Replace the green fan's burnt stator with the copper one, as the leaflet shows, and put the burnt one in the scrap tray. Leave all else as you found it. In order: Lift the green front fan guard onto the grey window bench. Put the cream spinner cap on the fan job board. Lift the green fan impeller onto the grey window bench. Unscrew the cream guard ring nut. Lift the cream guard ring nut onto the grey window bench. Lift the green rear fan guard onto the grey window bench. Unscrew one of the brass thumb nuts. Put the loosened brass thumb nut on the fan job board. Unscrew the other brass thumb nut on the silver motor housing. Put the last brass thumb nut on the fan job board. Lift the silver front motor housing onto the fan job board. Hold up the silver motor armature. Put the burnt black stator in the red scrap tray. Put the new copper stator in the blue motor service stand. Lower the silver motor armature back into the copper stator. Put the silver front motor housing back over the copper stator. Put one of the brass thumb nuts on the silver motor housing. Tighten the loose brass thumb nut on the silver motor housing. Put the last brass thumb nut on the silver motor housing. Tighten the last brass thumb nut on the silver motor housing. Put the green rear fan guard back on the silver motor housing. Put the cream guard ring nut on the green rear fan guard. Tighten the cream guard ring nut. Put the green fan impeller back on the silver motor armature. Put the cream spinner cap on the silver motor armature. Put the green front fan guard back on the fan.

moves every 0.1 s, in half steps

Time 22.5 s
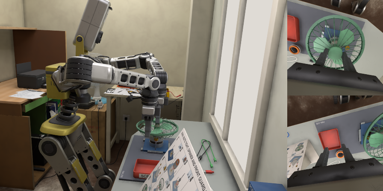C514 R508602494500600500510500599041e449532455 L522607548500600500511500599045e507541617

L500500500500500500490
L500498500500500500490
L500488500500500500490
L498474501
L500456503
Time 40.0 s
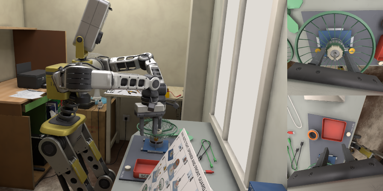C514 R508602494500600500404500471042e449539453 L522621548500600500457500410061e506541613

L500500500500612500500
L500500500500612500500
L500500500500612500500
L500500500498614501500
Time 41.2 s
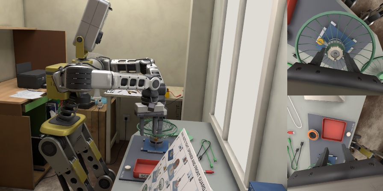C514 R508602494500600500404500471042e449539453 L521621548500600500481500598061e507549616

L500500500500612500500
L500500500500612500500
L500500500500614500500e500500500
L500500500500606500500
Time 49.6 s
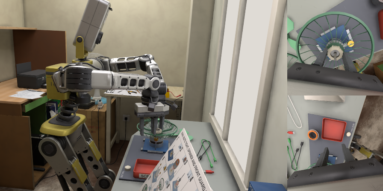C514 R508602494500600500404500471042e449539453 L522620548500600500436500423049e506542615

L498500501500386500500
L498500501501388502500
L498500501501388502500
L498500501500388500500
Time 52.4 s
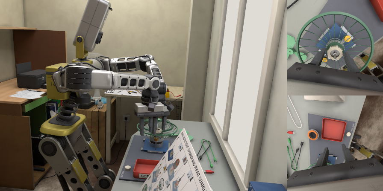C514 R508602494500600500404500471042e449539453 L521620548500600500405500468061e507544615

L500500500500620500500
L500500500500622500500
L500500500500622500500
L500502500500620500500
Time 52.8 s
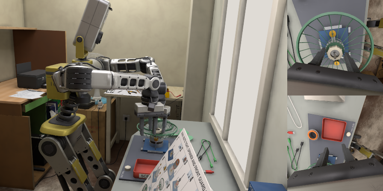C514 R508602494500600500404500471042e449539453 L521620548500600500416500554061e507547616

L500500500500620500500
L500500500500620500500e500502500
L500500500500612500500
L500500500500572500500
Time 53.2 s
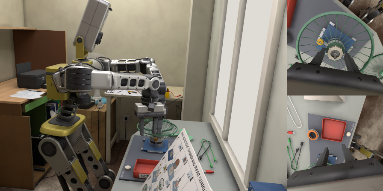C514 R508602494500600500404500471042e449539453 L521620548500600500486500599061e507548616

hold
L500500500501504502500
hold
L499500498500500500500
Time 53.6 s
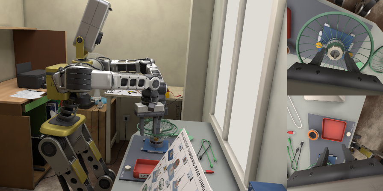C514 R508602494500600500404500471042e449539453 L522620548500600500498500600061e507548616

hold
L500500500500498500483
L501500502500484500500
L500500500500464500500
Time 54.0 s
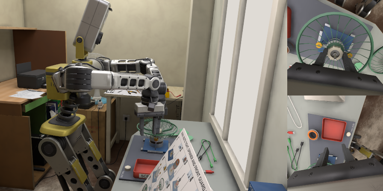C514 R508602494500600500404500471042e449539453 L521620548500600500494500600048e507548616

L500500500500432500500
L500500500500402500500
L500500500500388500500
L500500500500384500500
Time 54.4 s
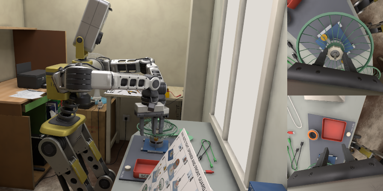C514 R508602494500600500404500471042e449539453 L521620548500600500435500576048e507547616

L500500500500384500500
L500500500500384500500
L498500501500384500500e497482497
L498500501500384500500
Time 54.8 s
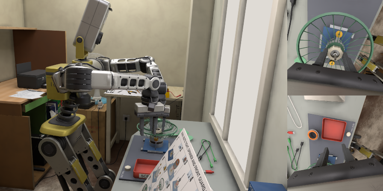C514 R508602494500600500404500471042e449539453 L522620548500600500400500501048e507545616

L498500501502384499500
L498500501502384499500
L498500501500384500500
L498500501500386500500
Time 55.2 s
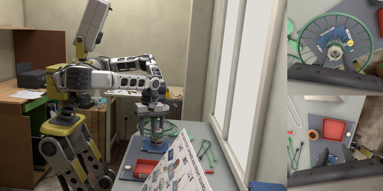C514 R508602494500600500404500471042e449539453 L522619548500600500434500425048e506542615

L498500501500386500500
L498500501500384500500e495480491
L497500500501384502500
L497500500501384502500
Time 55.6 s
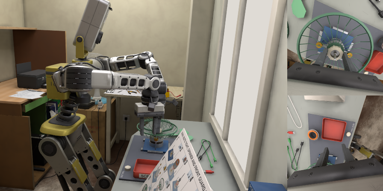C514 R508602494500600500404500471042e449539453 L522619548500600500513500401048e505539613

L497500500500384500500
L497500500500384500500
L497496500501384502500
L497490500500392500500
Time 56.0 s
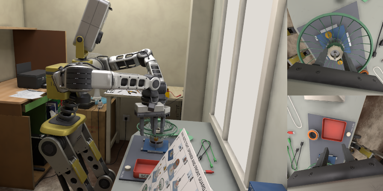C514 R508602494500600500404500471042e449539453 L522619548500600500584500445048e504535612

L499490498500432500500
hold
L500500500500496500500
hold
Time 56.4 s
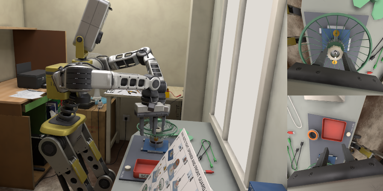C514 R508602494500600500404500471042e449539453 L521618548500600500596500472048e503533611

hold
L500480500
L501460502
L500446503
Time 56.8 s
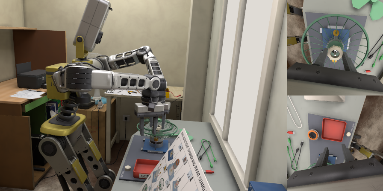C514 R508602494500600500404500471042e449539453 L521614548500600500596499473048e503531612

L496444511
L488454536
L478470564
L469492592e490462583
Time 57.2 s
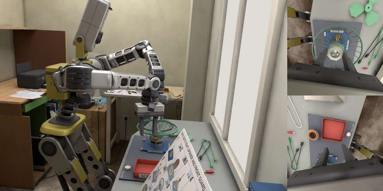C514 R508602494500600500404500471042e449539453 L519604555501600500596499472048e502523621

L463512610
L460532612
L462550608
L466570597
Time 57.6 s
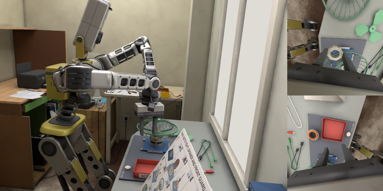C514 R508602494500600500404500471042e449539453 L511610578501600500596499472048e499519640

L471586585501500502500
L476598566e517568546
L482604545e525604550
L490590526e520604538
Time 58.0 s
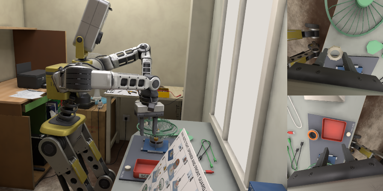C514 R508602494500600500404500471042e449539453 L506631593500600500596500472048e502533651

L497570513e512584524
L501548504e506556511
L501532502e502538506
L500514500
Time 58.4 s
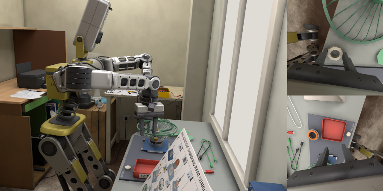C514 R508602494500600500404500471042e449539453 L505642595500600500596500472048e504547654

hold
hold
hold
L500504500500500500513
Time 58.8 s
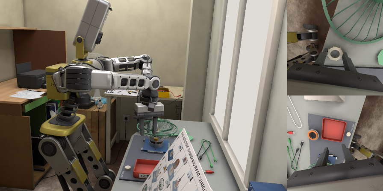C514 R508602494500600500404500471042e449539453 L505642595500600500596500472053e503547655

hold
hold
hold
L499486498
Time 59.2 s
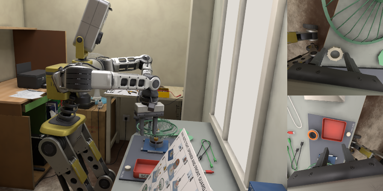C514 R508602494500600500404500471042e449539453 L505643595500600500596500472061e504548655

L499462498e492494519
L501436494500514500500e489486524
L497414487500538500500
L495408475500566500500
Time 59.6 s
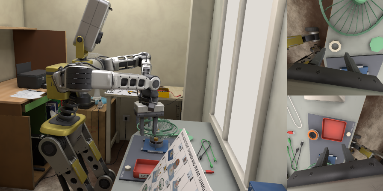C514 R508602494500600500404500471042e449539453 L505628593500600500589500455061e502544658

L495418465500592500500
L494434461501606502500
L494448461501608502500e506474469
L494460461500610500500e506480469
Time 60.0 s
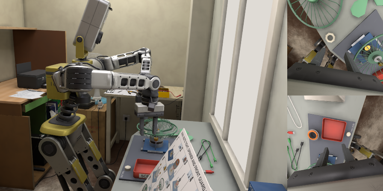C514 R508602494500600500404500471042e449539453 L504614585500600500533500406061e502536654

L493468459500610500500
L493474459500610500500
L494478461500610500500
L494482461500610500500
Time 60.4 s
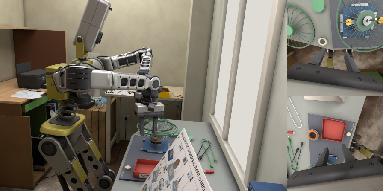C514 R508602494500600500404500471042e449539453 L502609576500600500453500411061e504535647

L494484461500608500500e508500465
L493488459500608500500e508502465
L493490459500610500500e508506465
L494494461498610501500e508512465
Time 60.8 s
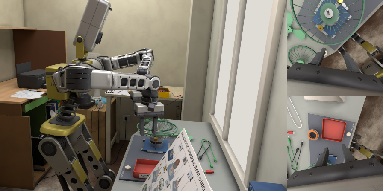C514 R508602494500600500404500471042e449539453 L501606567500600500404500473061e506536639

L496498460500610500500e508514465
L495506463500602500500e507514464
L495514468500588500500
L496514480500562500500
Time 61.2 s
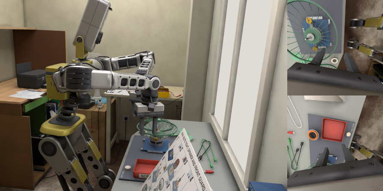C514 R508602494500600500404500471042e449539453 L500608560500600500409500541061e507539631

L498508491500530500500
L500502497
hold
hold
hold
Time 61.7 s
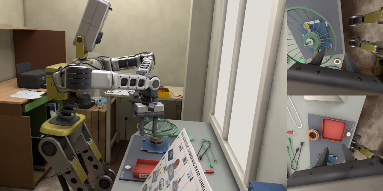C514 R508602494500600500404500471042e449539453 L499608559500600500412500547061e507540630

L498520501500500500461
L500538503500502500500
L501542502
L502532499
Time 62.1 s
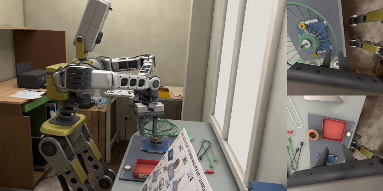C514 R508602494500600500404500471042e449539453 L500615560500600500412500548022e508544629

L499518498
L500506500
hold
hold
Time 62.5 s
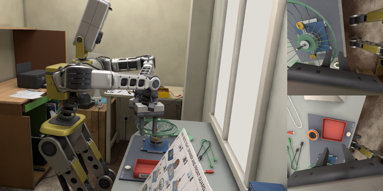C514 R508602494500600500404500471042e449539453 L500617560500600500412500548022e508545629

R500500500500500500486 L500500500500500500478
hold
hold
hold
L499498498
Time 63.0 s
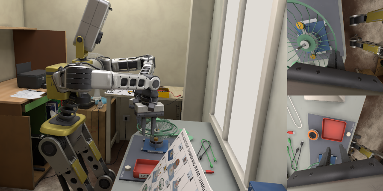C514 R508602494500600500404500471028e449539453 L500617560500600500412500548002e508545629

L499488498
L500476500
L500458500
L498444501
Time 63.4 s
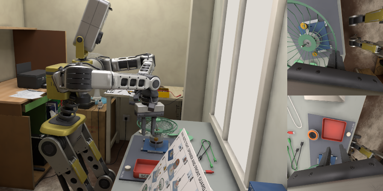C514 R508602494500600500404500471028e449539453 L499610560500600500412500548002e508543630

L500436500
R501500504 L504436505
R507504528 L514452520
R517508556 L527474540
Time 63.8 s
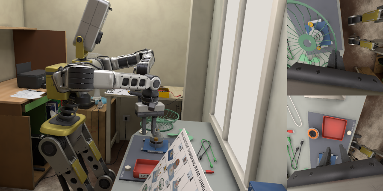C514 R509603498500600500404500471028e451539454 L501599562500600500412500548002e506537633

R526512587 L544492567
R531516609 L558502587e485504587
R533522617 L565512599e479508594
R533526614 L567516602
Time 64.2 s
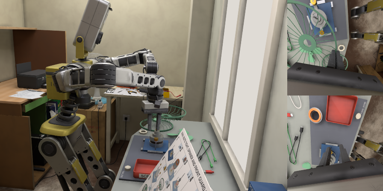C514 R516607520500600500404500471028e467538466 L514600581500600500412500548002e504538650

R527528597 L567522602
R519532572e547504558 L567524602
R510538538e528510534 L565526602
R504540515 L565528602
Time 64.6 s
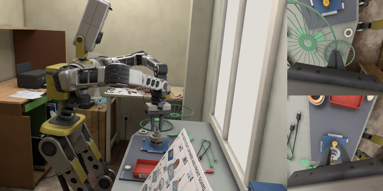C514 R520614533500600500404500471028e477539478 L528606603499600500412500548002e497543666

R501528502500500500500 L566532601
L566534598
L565538599
R500500500 L564540598
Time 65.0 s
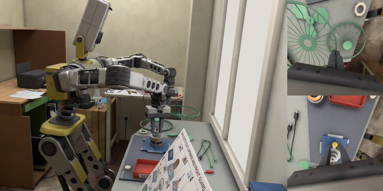C514 R520617533500600500404500472028e478541478 L542613625499600500412499548002e492548675

L562544596e492516512
L563550593
L556558586
L549564573
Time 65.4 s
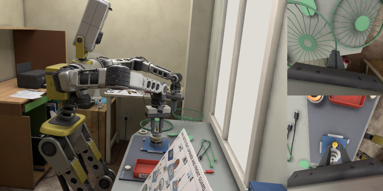C514 R520617534500600500404500471028e478541478 L555625644499600500412499548002e492553676

L533562548
L519554523
L507540505
L500528500
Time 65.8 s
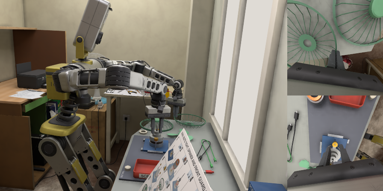C514 R520617533500600500404500471028e478541478 L558636649500600501412500548002e494559673

L499514498
L499506498
hold
hold
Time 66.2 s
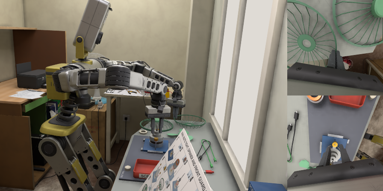C514 R520617533500600500404500471028e478541478 L558637649500600500412500548002e494559673

R502520499
R503540500
R503544500
R501532502
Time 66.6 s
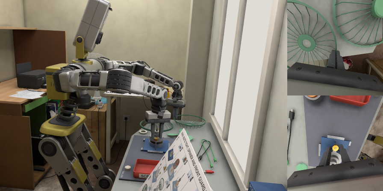C514 R521624533500600500404500472028e479545479 L558637649500600500412500548002e494559673

R500518500
hold
hold
hold
R498498501500486500486 L500500500500500500526
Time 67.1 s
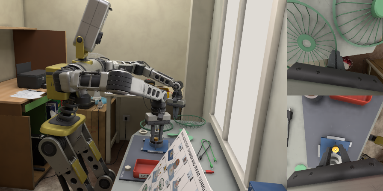C514 R520625533500600500404500471028e480546479 L558637649500600500412500548002e494559673

R498498501500464500500
R500498500500432500500
R501500502500402500500 L500496500
R501498502500388500500 L500478500
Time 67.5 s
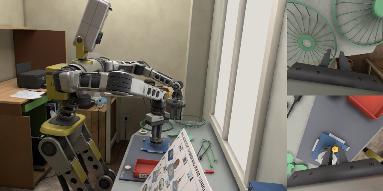C514 R520625533500600500427500431019e479547479 L558637649500600500412500548028e494559673

R501498502502386499500e500498500 L496456495500504500500
R500498500502386499500 L484446480500520500500
R500498500500386500500 L469444461500538500500
R500498500500386500500 L451444439500558500500
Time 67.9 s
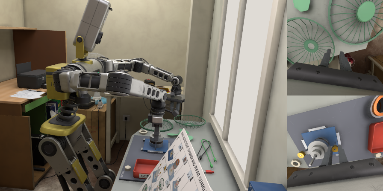C514 R520625534500600500503500400019e479547479 L555626645500600500420500560028e491555676

R500498500500386500500 L437442425498574501500
R500498500500386500500 L430446417500582503500e494470505
R500498500500386500500 L429450416501584502500
R500498500500386500500e500500500 L428452411500586500500
